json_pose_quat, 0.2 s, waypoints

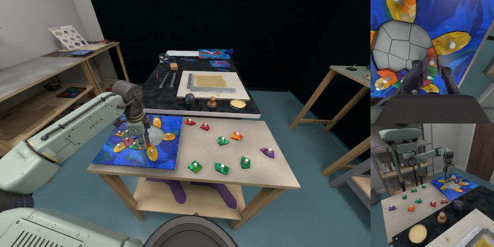R 600 220 41, 0 0 -100, -99 -16 0, 21. Base. Camera 239 7 495, 74 6 -67, 9 -100 0
{"arm": {"position": [0.600, 0.220, 0.041], "rotation": [0.000, 0.762, -0.647, 0.001], "gripper": 0.021}, "base": [0.000, 0.000, 0.000]}

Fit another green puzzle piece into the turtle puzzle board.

{"arm": {"position": [0.600, 0.220, 0.042]}}
